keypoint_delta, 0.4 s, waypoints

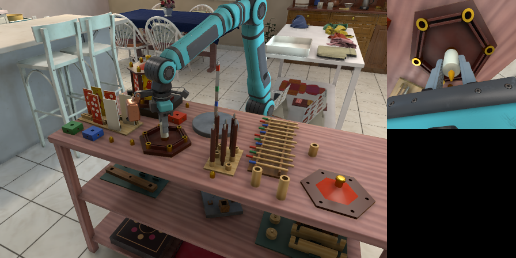R -114 508 864, 0 100 0, 37 0 -93, 29. Camera 1336, 0 51 86, 100 0 0

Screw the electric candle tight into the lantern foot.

R501504501505501497493501503
